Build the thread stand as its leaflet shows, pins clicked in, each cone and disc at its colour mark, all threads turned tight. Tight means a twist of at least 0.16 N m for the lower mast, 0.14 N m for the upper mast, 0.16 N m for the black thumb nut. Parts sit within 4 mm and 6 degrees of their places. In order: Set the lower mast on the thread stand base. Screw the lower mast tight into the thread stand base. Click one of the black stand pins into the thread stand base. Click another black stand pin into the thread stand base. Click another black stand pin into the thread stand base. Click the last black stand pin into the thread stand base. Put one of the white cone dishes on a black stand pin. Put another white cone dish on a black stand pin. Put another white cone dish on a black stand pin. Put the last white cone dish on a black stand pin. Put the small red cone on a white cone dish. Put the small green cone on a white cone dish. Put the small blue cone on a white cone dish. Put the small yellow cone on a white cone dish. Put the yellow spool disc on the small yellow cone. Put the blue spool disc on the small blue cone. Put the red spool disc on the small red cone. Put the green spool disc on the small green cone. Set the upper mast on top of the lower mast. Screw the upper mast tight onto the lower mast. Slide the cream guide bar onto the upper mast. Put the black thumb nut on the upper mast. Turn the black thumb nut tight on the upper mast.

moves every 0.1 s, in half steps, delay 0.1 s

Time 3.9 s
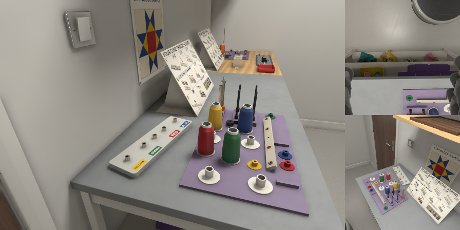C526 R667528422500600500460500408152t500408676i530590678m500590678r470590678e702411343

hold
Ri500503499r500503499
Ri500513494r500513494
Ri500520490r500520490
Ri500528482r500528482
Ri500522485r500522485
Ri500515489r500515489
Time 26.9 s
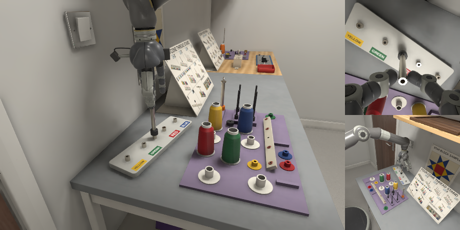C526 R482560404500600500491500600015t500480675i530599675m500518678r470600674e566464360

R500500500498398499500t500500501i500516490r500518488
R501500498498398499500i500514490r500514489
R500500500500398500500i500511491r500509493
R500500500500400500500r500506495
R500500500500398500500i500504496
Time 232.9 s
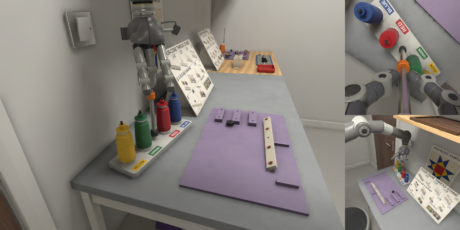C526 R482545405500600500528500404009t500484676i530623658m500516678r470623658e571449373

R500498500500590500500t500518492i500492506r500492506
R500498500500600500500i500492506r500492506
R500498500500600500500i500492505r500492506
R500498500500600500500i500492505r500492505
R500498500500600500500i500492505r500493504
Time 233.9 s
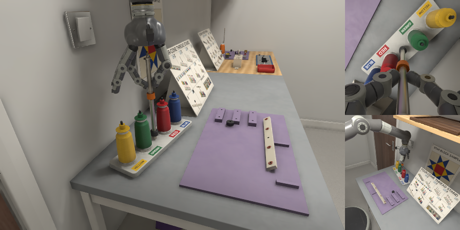C526 R482545404500600500400500491007t500484675i530599675m500515677r470603673e568449365

R499498502502604501500
R501498503500604500500i500498501m500473487r500496502
R501498503500604500500i500497501r500497501
R501498503500606500500
R501498503500606500500i500498501r500498501
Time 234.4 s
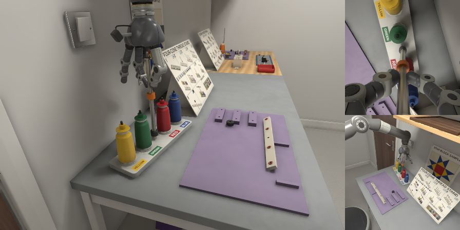C526 R481545404500600500439500579007t500484675i530597676m500515677r470599675e566449360

R501498503500606500500r500497501
R501498503500604500500
R503498503500604500500
R501498503501606498500
R501498503501606498500
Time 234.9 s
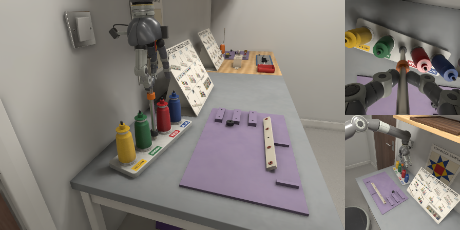C526 R481545404500600500535500594007t500484676i530595677m500515677r470595676e563451355

R504498502502606501500
R504498502502606501500
R502498501500604500500
R502498501500602500500
R502498501500568500500
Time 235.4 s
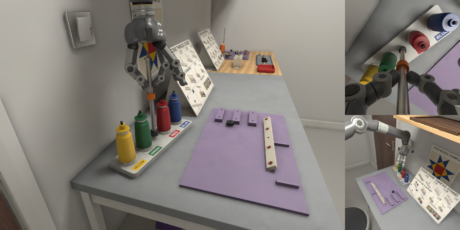C526 R481545405500600500598500519007t500484676i530595677m500515677r470595676e561453350

R502498501500526500500
hold
hold
Rt500511495m500483493
R502498501500492500500t500502499m500497499
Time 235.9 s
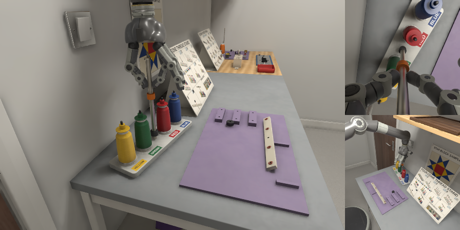C526 R481545405500600500599500488007t500484676i530595677m500515677r470595676e560454349

R502498501500454500500t500499500m500501500
R502498501500414500500t500498500m500502500
R502500501500398500500t500498500m500502500
R501500498500396500500
R501500498500394500500m500500499
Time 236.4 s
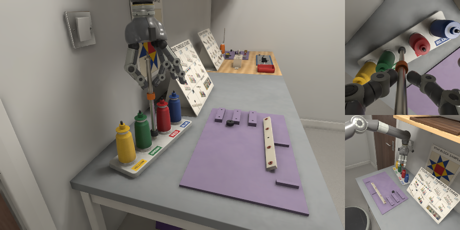C526 R482545405500600500586500550014t500480676i530595677m500517677r470595676e561452351

R500500500500394500500m500499500
R500500500500394500500t500501499
R500500500500394500500
R500500500498396499500
R502498501498396499500
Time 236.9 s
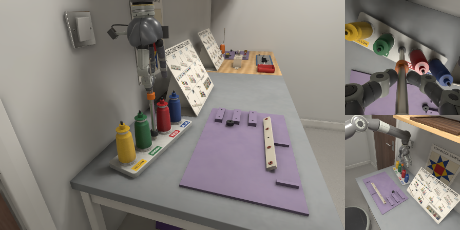C526 R481545405500600500502500600013t500480676i530595677m500517677r470595676e564450356

R502500501500394500500
R500498500500394500500
R500500500500396500500
R500500500500396500500
R500500500500396500500
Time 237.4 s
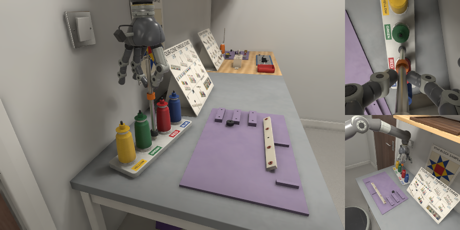C526 R481545405500600500416500554013t500480675i530595677m500517677r470595676e566449362

R501500498500398500500
R500500500500400500500
R500500500500400500500
R502500501500400500500m500500499
R500498500500400500500
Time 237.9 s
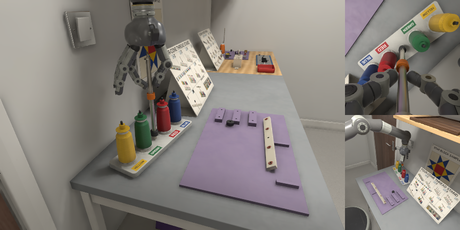C526 R481545405500600500408500460013t500481675i530595677m500517678r470595676e569448367

R500498500500400500500
R500500500500398500500
R502502501500398500500
R500500500500400500500
R502500501500400500500
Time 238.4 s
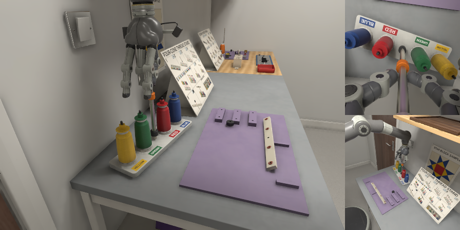C526 R481545405500600500482500402013t500481675i530595677m500517677r470595676e571449371

R500500500500416500500
R500500500500456500500
hold
hold
Rt500501500i500521488m500500501r500523486
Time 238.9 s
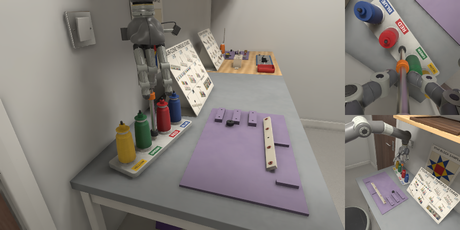C526 R482545405500600499530500405013t500481675i530595677m500517677r470595676e571449373

Rt500504500i500530480m500498501r500529481
R500500500500502500500
Rm500496501
R500500500500502500500t500502499i500504497m500495498r500503497
R500500500500510500500t500509496i500495504m500484493r500496504
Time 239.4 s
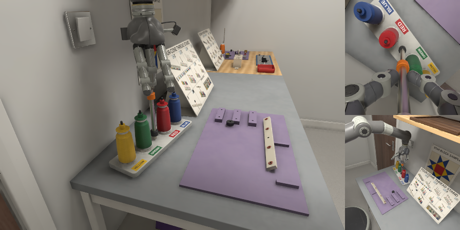C526 R482545405500600499529500404011t500483676i530624658m500517679r470623658e571449373

R500500500500544500500t500516493i500493506m500474487r500493506
R500500500501582498500t500517492i500493506m500474487r500492506
R500498500501598498500t500517492i500492506m500473487r500492506
R500498500502600501500i500492506r500492506
R500498500502600501500i500492506r500492505
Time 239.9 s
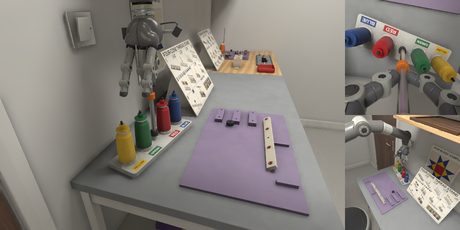C526 R481545405500600500467500406007t500484675i530615665m500515677r470615665e570449371

R500498500500600500500i500492505r500492505
R500498500500602500500i500492505r500492505
R499498502500602500500r500492505
R499498502500600500500i500494503r500492505
R499498502500600500500
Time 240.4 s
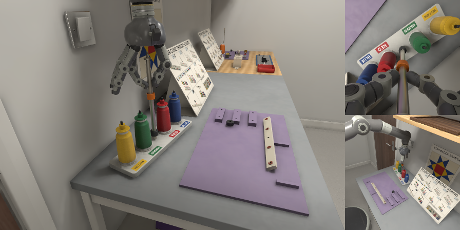C526 R481545404500600500403500474007t500484675i530604672m500515677r470602673e568449367

R499498502500600500500i500495502r500496502
R501498503500602500500i500495502
R501498503502604501500
R501498503501606498500i500496502r500498500
R501498503500606500500
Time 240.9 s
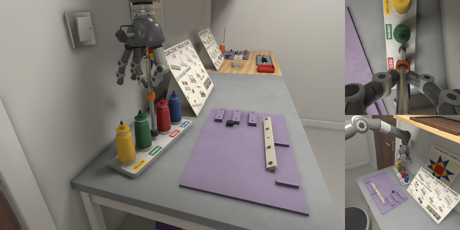C526 R481545404500600500425500566007t500484675i530597675m500514677r470597676e566448362

R501498503500606500500r500498501
R502498501500606500500
R501498503500604500500
R502498501500604500500
R502498501500606500500
